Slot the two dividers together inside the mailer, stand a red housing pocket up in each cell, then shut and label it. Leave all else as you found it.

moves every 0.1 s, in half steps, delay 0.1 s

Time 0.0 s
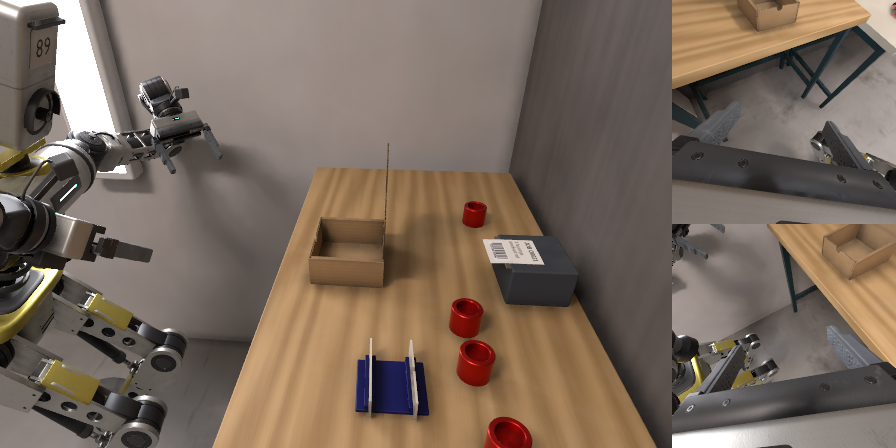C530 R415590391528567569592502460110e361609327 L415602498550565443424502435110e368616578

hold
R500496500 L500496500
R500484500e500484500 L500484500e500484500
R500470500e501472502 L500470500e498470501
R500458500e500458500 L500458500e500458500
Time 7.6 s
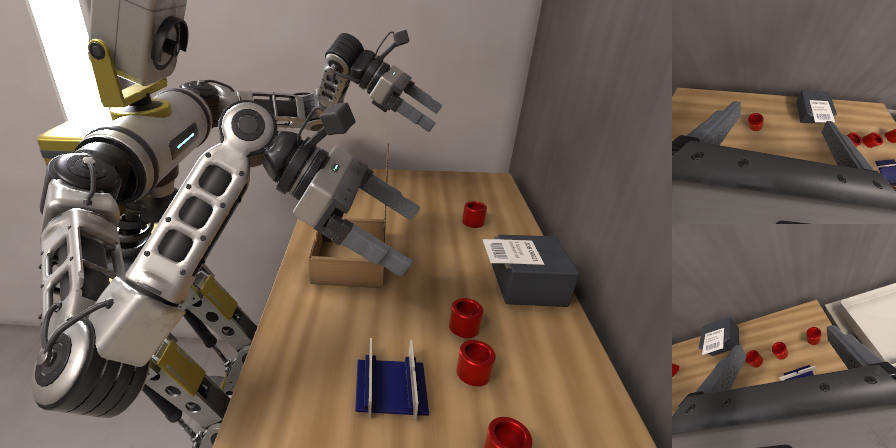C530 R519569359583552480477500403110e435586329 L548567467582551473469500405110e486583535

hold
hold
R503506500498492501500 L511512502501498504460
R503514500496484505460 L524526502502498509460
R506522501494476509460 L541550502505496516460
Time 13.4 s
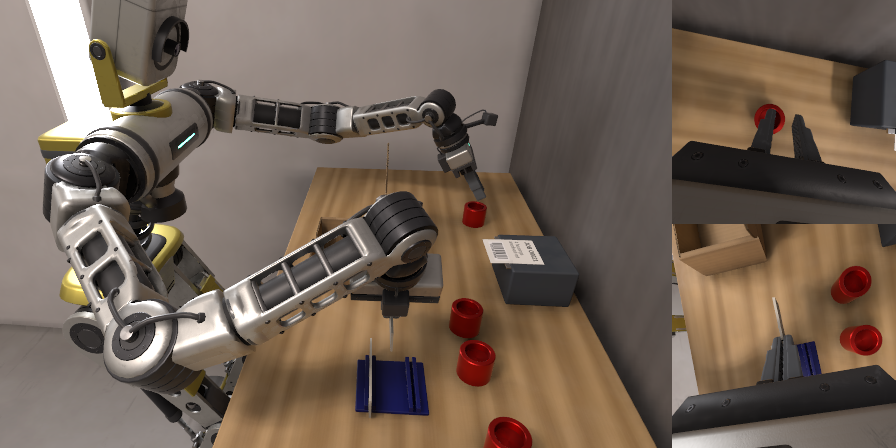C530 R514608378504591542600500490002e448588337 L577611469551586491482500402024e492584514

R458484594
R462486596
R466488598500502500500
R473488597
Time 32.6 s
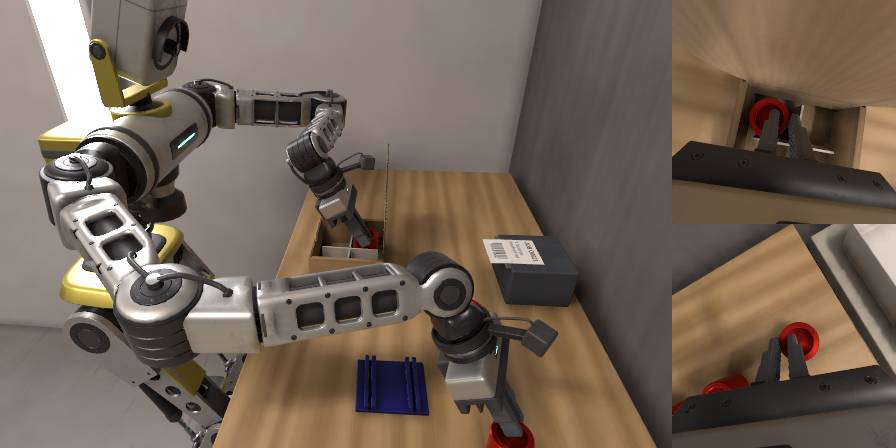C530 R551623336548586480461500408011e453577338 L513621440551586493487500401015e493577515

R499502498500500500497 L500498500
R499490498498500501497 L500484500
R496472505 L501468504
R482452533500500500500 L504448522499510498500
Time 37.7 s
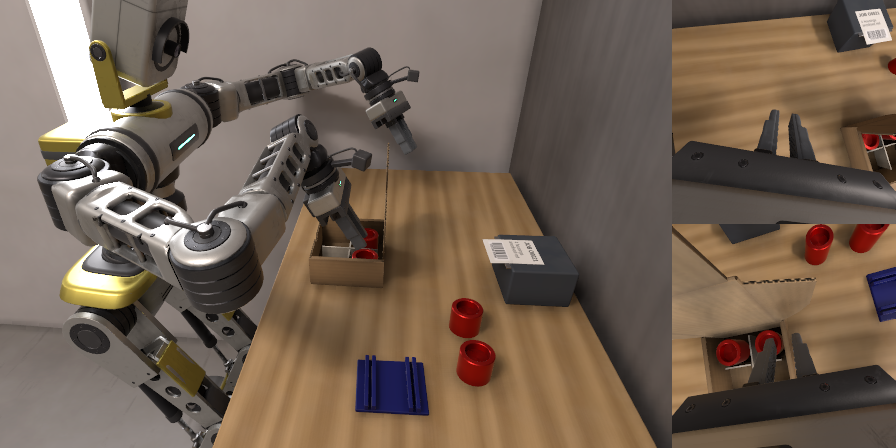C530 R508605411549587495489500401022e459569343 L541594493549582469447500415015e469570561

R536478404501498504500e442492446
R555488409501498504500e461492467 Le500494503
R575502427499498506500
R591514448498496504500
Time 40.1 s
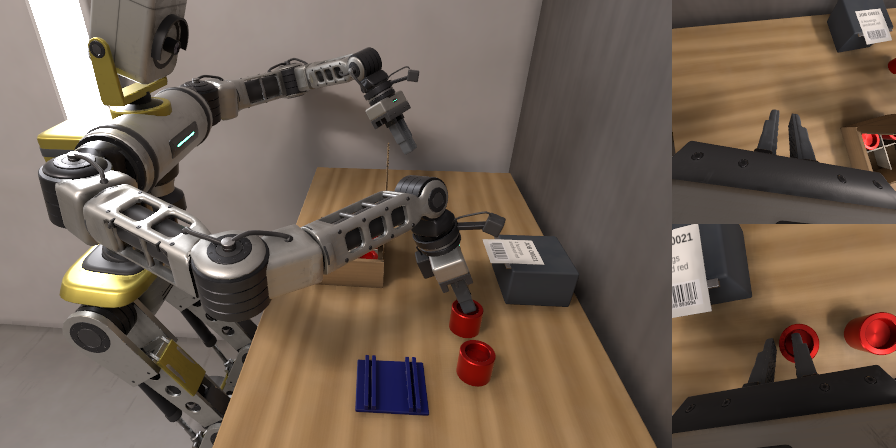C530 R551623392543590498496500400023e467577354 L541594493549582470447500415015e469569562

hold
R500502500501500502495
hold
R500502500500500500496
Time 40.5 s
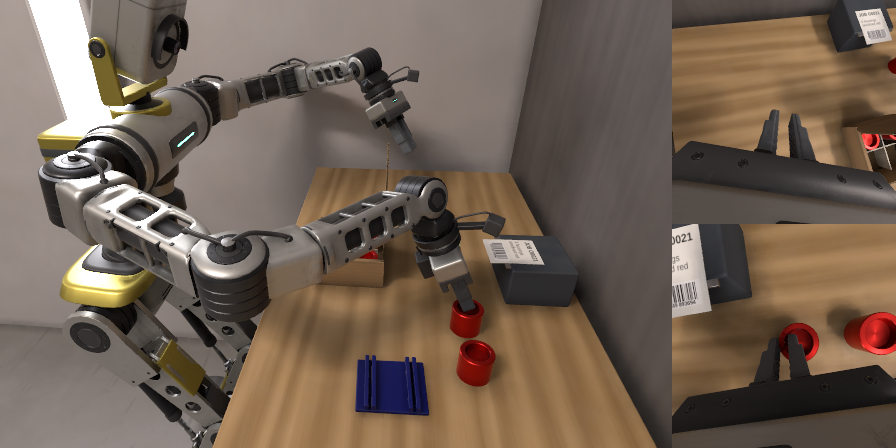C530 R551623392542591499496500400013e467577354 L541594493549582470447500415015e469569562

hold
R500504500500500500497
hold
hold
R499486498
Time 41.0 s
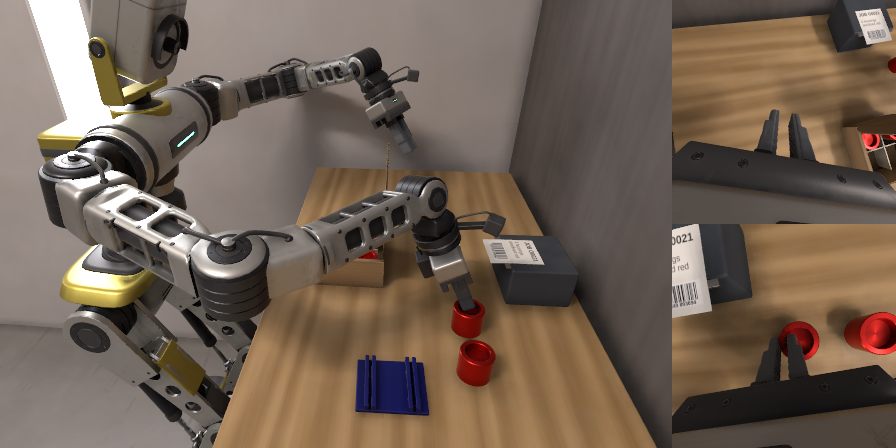C530 R551623392542591498496500400011e467577354 L541594493549582470447500415015e469569562

R495466496
R476438485
R450424473500502500500
R429424471500504500500
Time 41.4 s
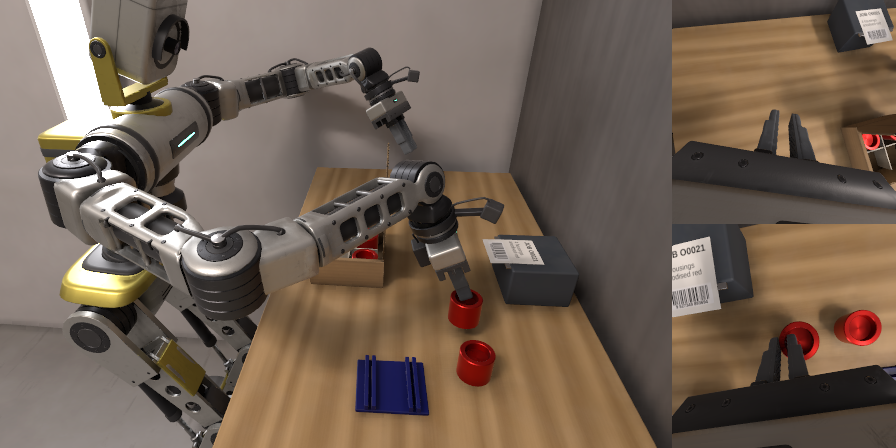C530 R545612389542591498496500400011e464572349 L541594493549582469447500415015e469569562

R414434479500504500500
R403448497500504500500e453474453
R399458515
R400472540498502501500
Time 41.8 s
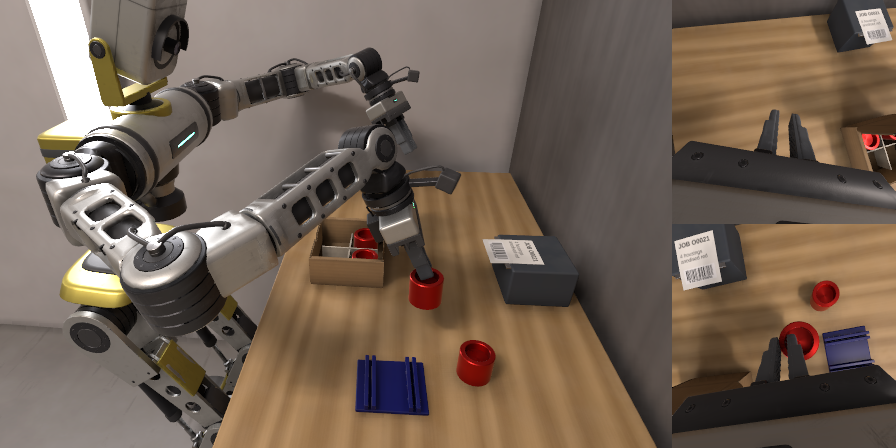C530 R526600388542590497493500400011e454567338 L541594493549582469447500415015e469569562

R408484561
R420496577
R430506587
R439512595
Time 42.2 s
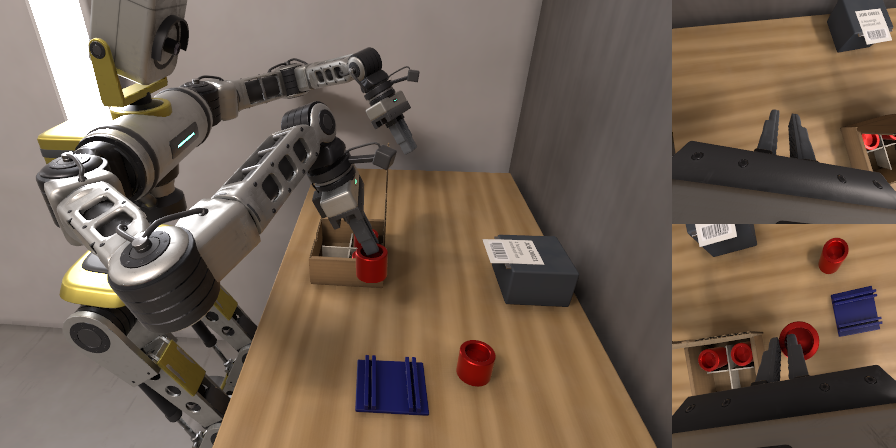C530 R508599403542591497492500400011e457566341 L541594493549582470447500415015e469569561

R448516601501502502500e555492561
R458518601e559492576
R464520596500504500500e556494578
R475518573500506500500
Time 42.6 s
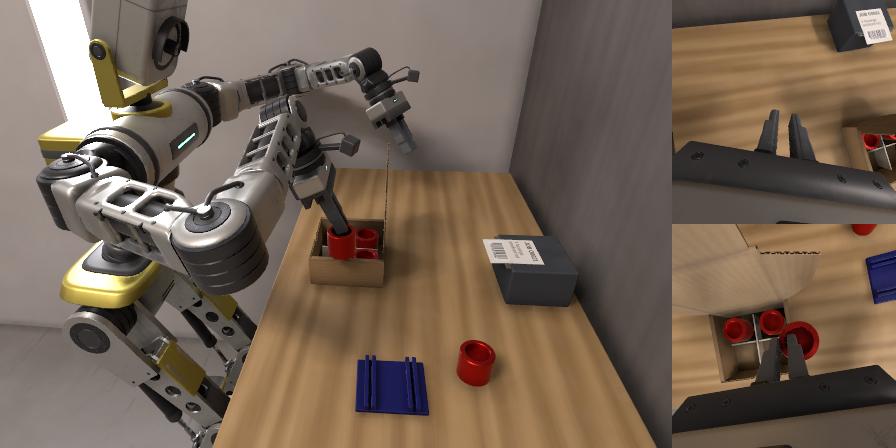C530 R498603425542591496490500400011e469565356 L541594493549582470447500415015e469569561

R486512548e525492547
R494504522e509486518
R498500507e502492506
hold
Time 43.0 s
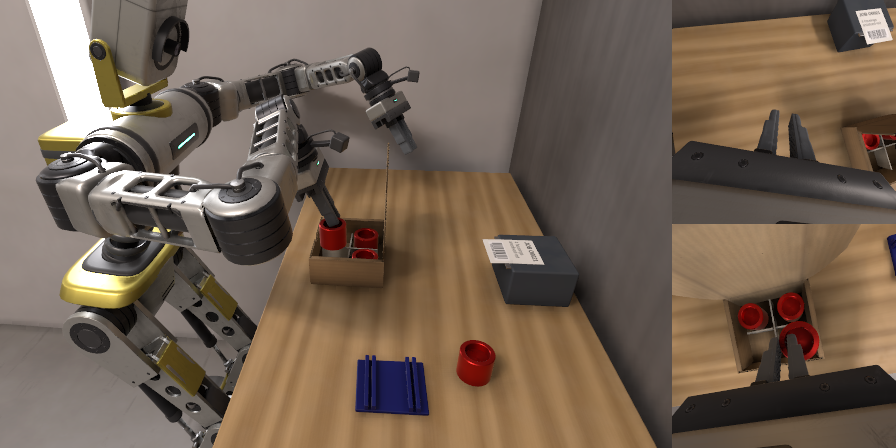C530 R496605431542591495488500401011e472563362 L541594493549582470447500415015e469569561

hold
R497510500
R494522502
R497540502
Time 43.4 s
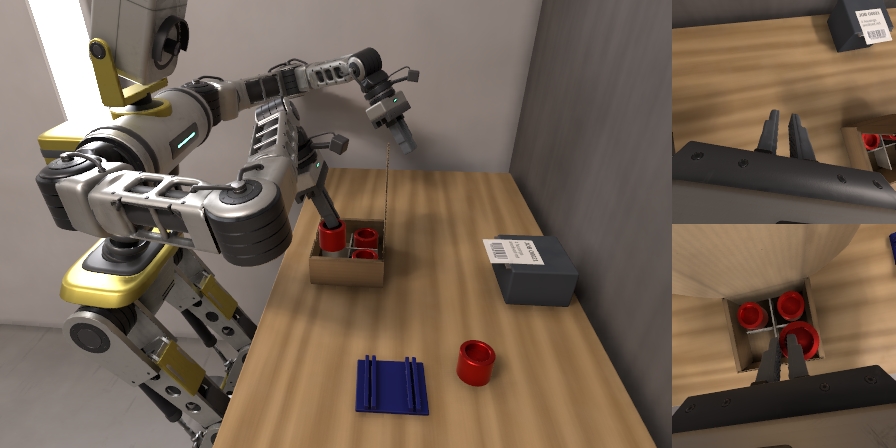C530 R496607431542591495489500401011e472564362 L541594493549582470447500415015e469569561

R498554501
R500556500
R502550499
R504538499
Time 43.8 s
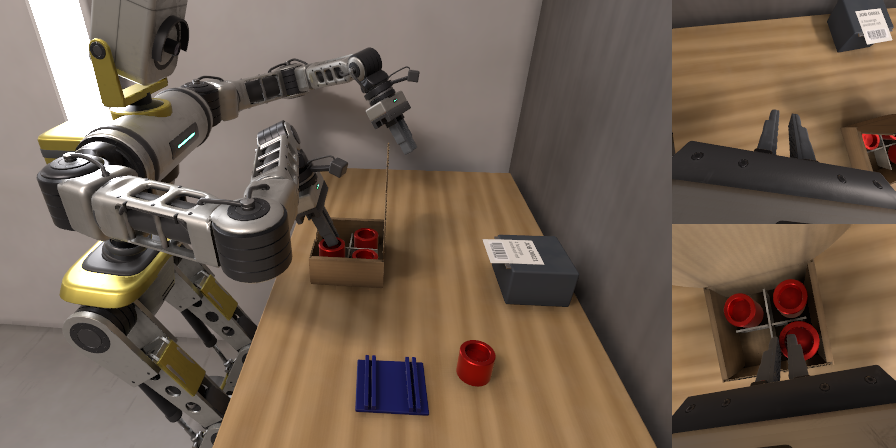C530 R496619431542591495489500401011e472571362 L541594493549582470447500415015e469569561

R504524499
R502510499
R500502500500502500505
hold
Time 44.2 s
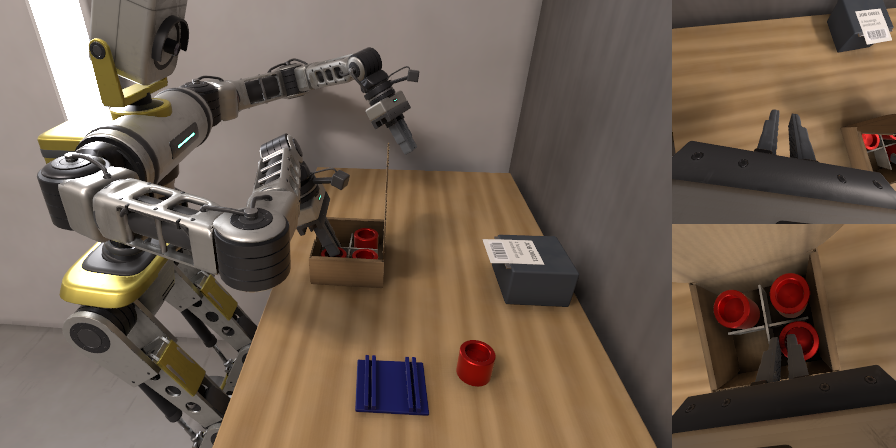C530 R497622431542591495488500401016e472573362 L541594493549582470447500415015e469569561

R500502500500500500500
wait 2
R500486500
R502470496500500500507
R507456475
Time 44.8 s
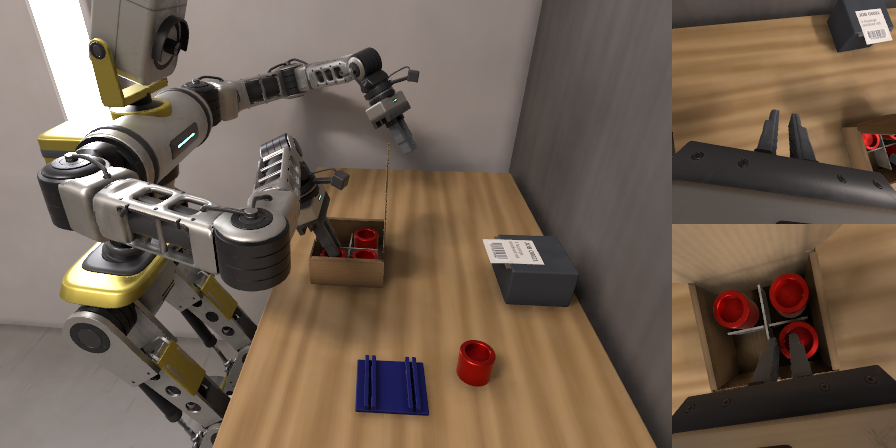C530 R497620431542591495488500401017e472571362 L541594493549582470447500415015e469569561

R513452448500502500500
R523464423 L500500500
R532480409500502500500
R537490403
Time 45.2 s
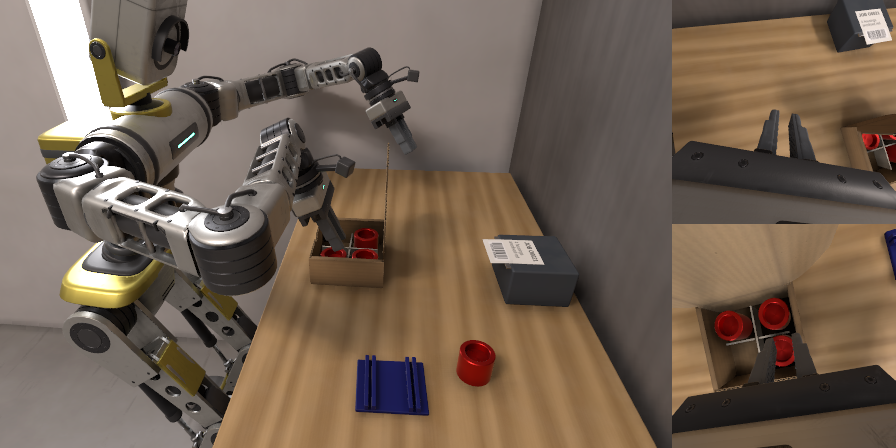C530 R500612419542591495487500401023e464568348 L541594493549582469447500415015e469569562

R543492403
R549496409e447498449
R554498412500502500500e457498462
R562500416e469500475
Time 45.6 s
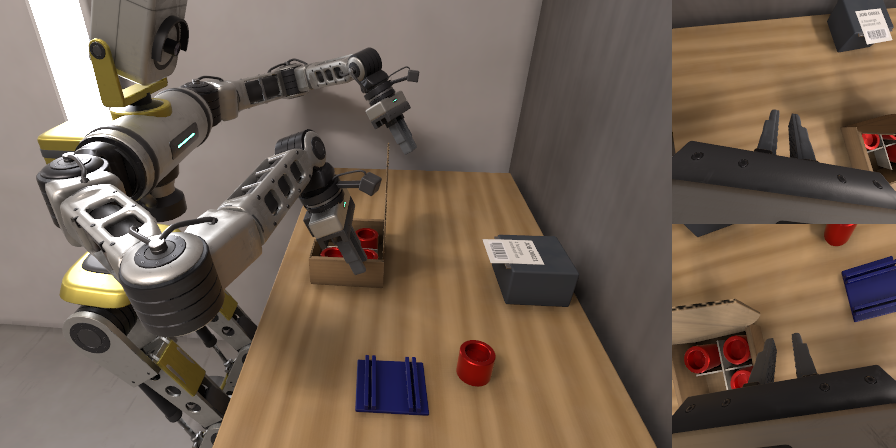C530 R510610398542591495487500401023e452568337 L541594493549582469447500415015e469570562

R568500420499504498500
R573502424499504498500
R575500427499504498500
R576500428500504500500
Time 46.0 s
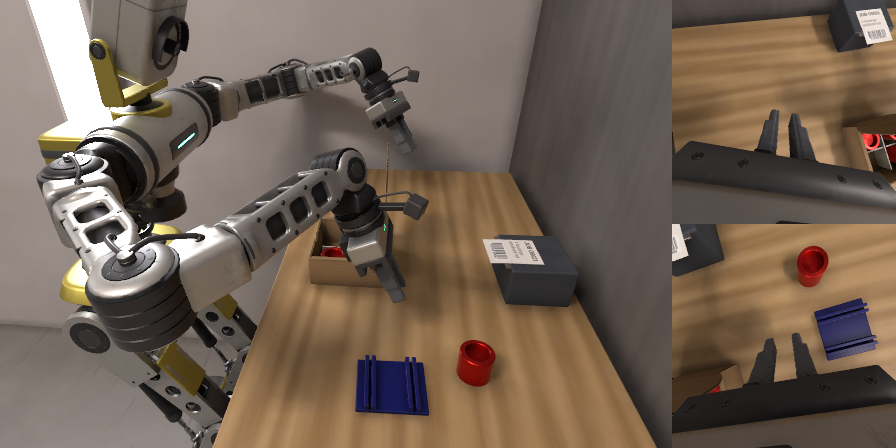C530 R525611381541591494484500401023e450569335 L541594493549582470447500415015e469569562

R578500430500506500500
R573502431
R567502436499502498500
R550502450
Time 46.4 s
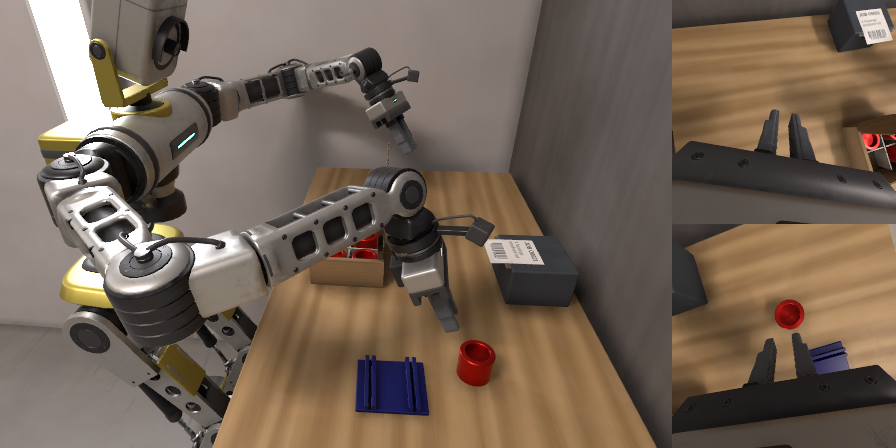C530 R541611365541591492481500402023e455569339 L541594493549582470447500415015e469569562

R533502471
R516500488
hold
hold
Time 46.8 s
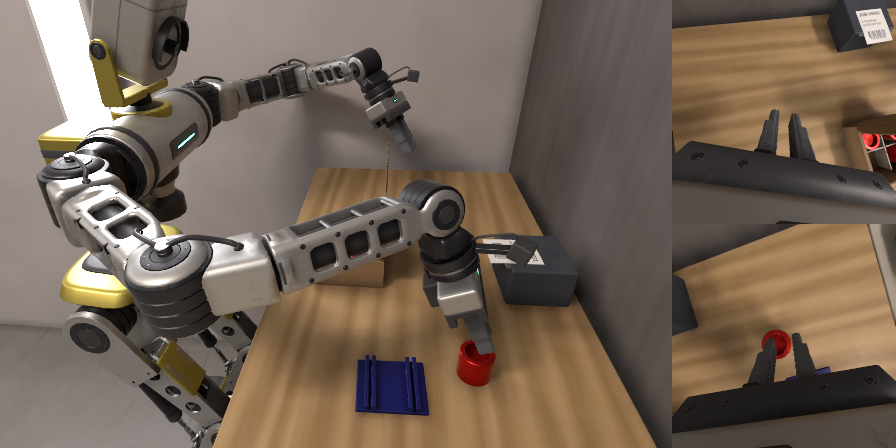C530 R547611359541591492481500402023e457569341 L541594493549582470447500415015e469569562

hold
R500500500
hold
R500508500
R497522500
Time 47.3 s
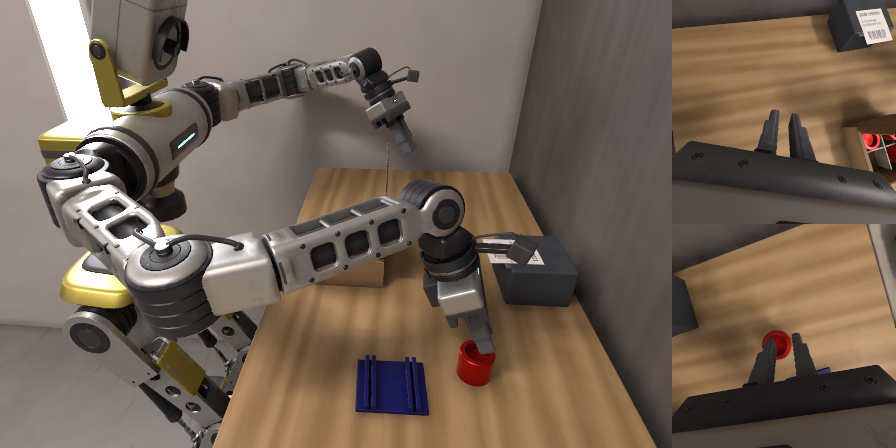C530 R547612359541591492481500402023e457570341 L541594493549582470447500415015e469569562

R497536500
R499546498
R499544498
R500536497
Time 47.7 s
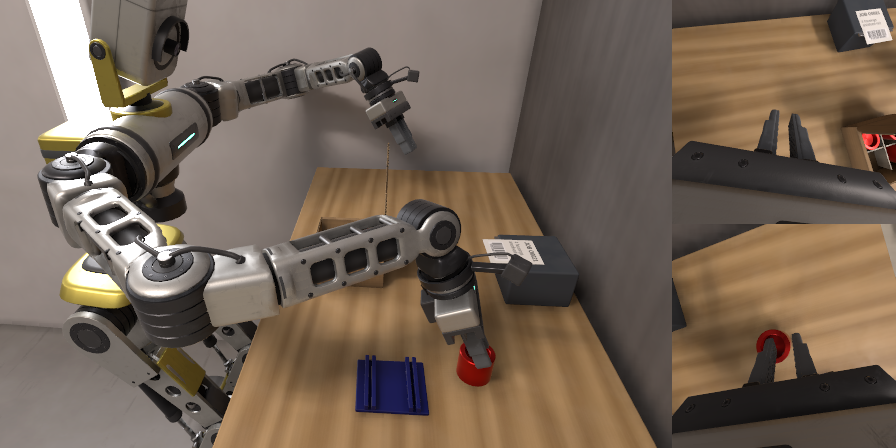C530 R547620359541591492481500402023e456573340 L541594493549582470447500415015e469569562

R502522499
hold
hold
R500502500500500500495
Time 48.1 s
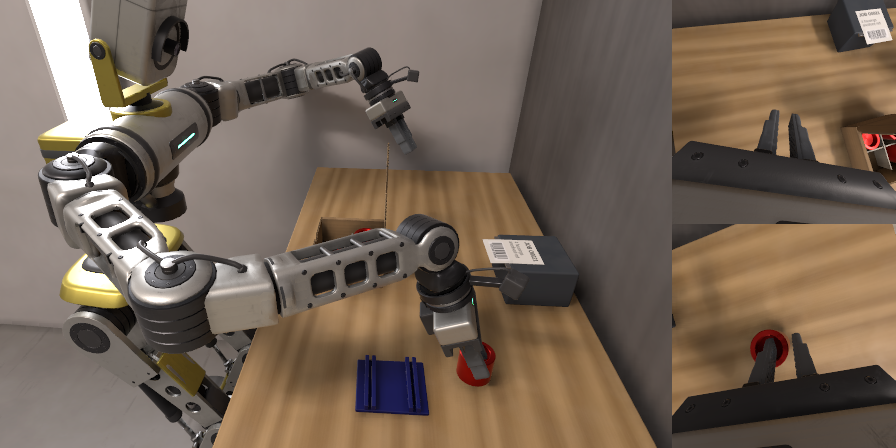C530 R547623359542591492481500402022e456574340 L541594493549582470447500415015e469569562

hold
R500502500500500500495
hold
R500502500500500500496
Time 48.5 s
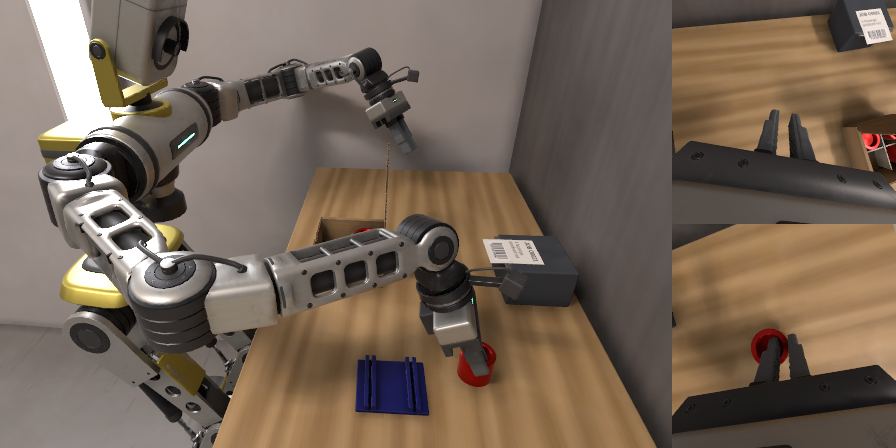C530 R547623359542591492481500402013e456574340 L541594493549582470447500415015e469569562

hold
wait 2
R500486500500500500497
R496470505500500500497
R479448526500498500497
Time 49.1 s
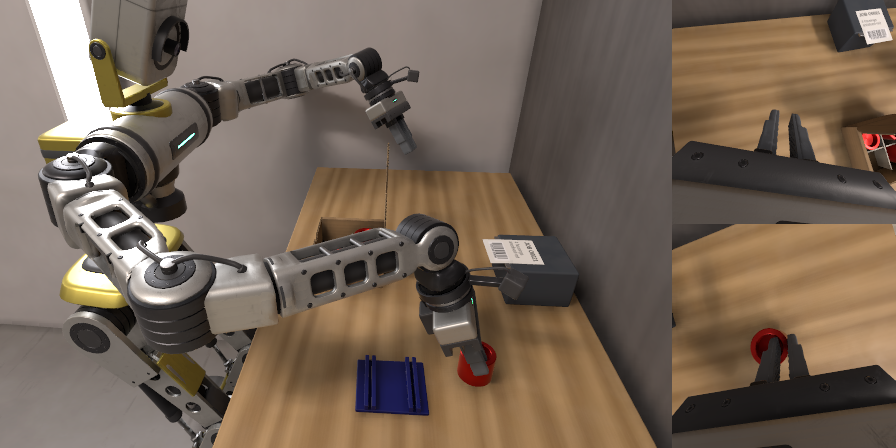C530 R547621359542591492481500402012e456573340 L541594493549582470447500415015e469570562

R455438546500498500497e481470482
R439438558502498499497e478466481
R428446564500496500497e476474481
R423452564500496500497
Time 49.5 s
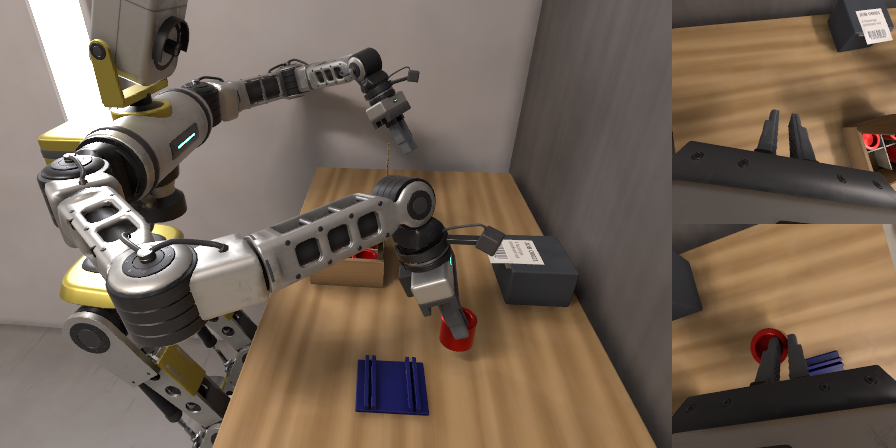C530 R537609369542591493482500402011e451567336 L541594493549582469447500415015e469570561

R423456564501498502497
R421460564501498502497
R419464565500498500497
R418470568500498500497
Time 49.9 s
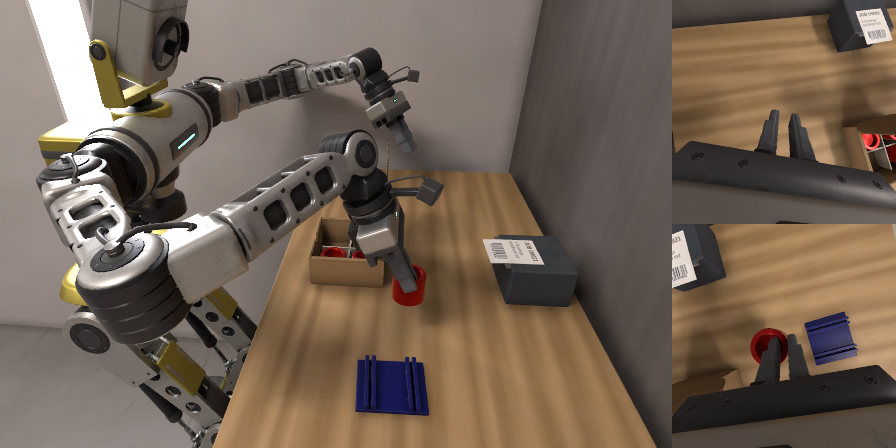C530 R520600383542591493485500401011e449564334 L541594493549582469447500415015e469570561

R422478573501498502497
R430488580501498502497
R440498590501498502497
R454508599500498500497e557482553
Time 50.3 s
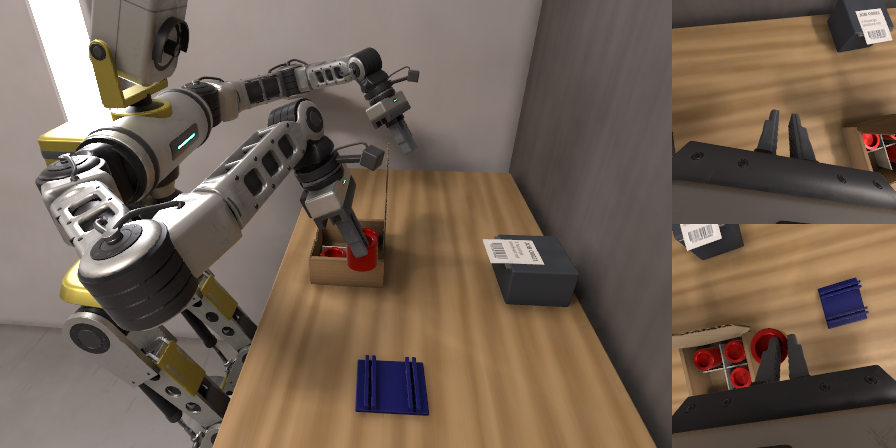C530 R504597399542591494486500401011e454561339 L541594493549582470447500415015e469570561

R470514604500500500497e566484568
R484518606501500502497e568492582
R492520606503498500497e563500588
R495520604502498499497e555500591
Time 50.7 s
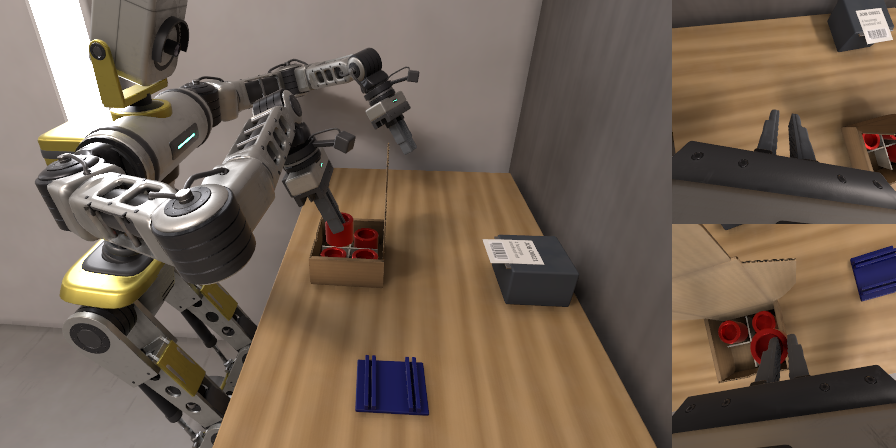C530 R498600422542591494487500401011e468559356 L541594493549582470447500415015e469570561

R497520597500500500497e546498593
R500516574500500500497
R502510546502498499504
R500504520
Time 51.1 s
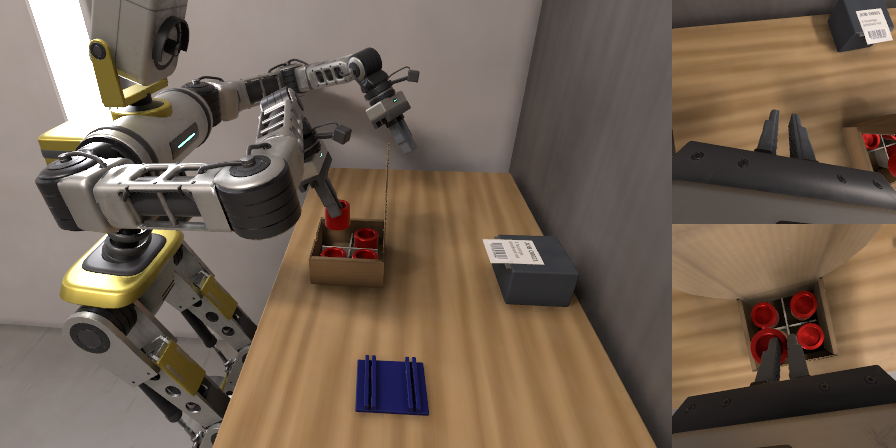C530 R498604440542591494487499401011e476559372 L541594493549582470447500415015e469569562

hold
hold
R500500500
R500502500
R497510500
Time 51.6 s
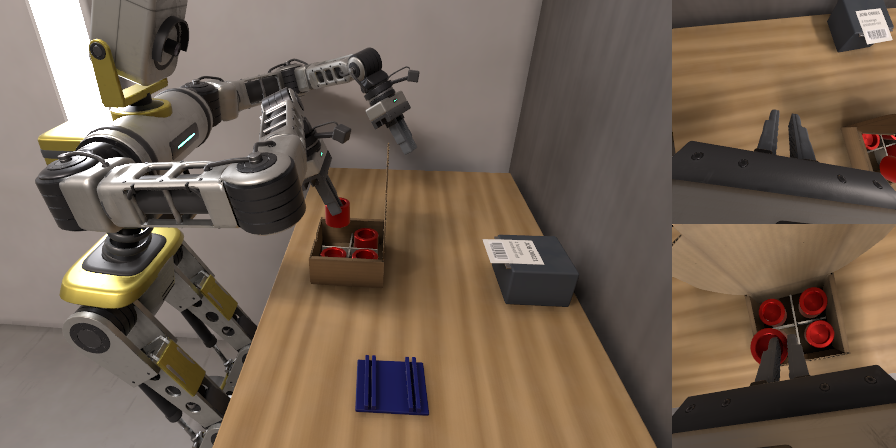C530 R498605441542590495488500401011e476559372 L541594493549582470447500415015e469569562

R496522501
R497540500
R500552500
R500556500
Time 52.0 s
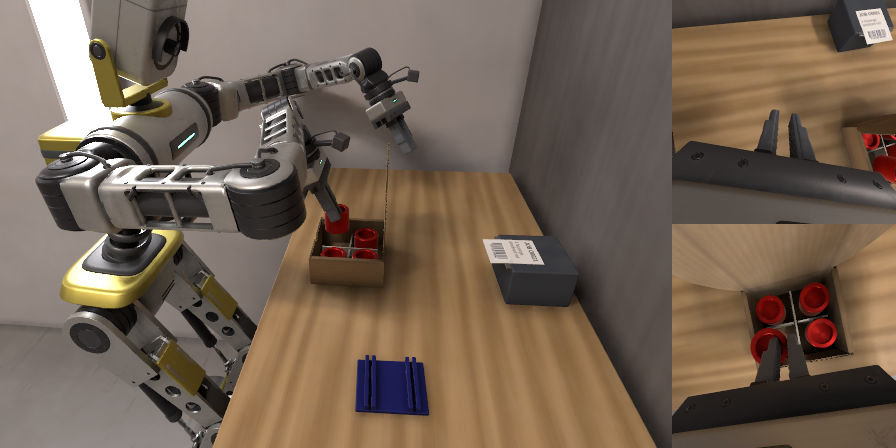C530 R497612441542590495487500401011e476564372 L541594493549582470447500415015e469569562

R500550500
R502538499
R504524499
R503510500
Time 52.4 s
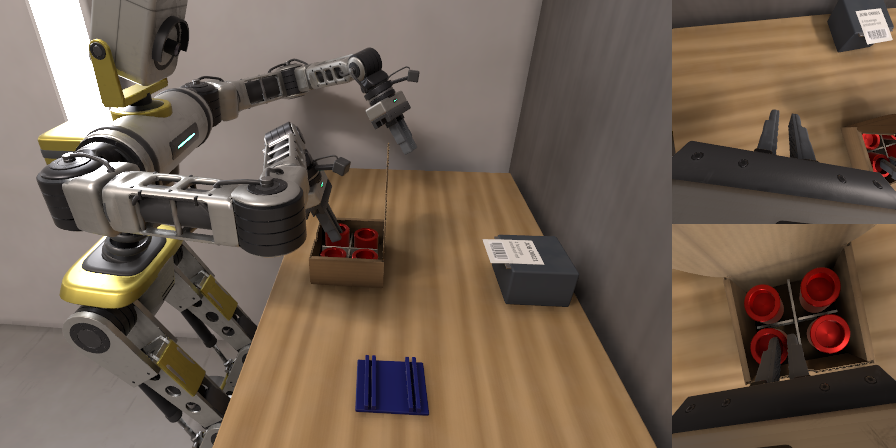C530 R498621441542590495488500401011e476569372 L541594493549582470447500415015e469569562

R500502500501500502510
R500502500500500500505
hold
hold
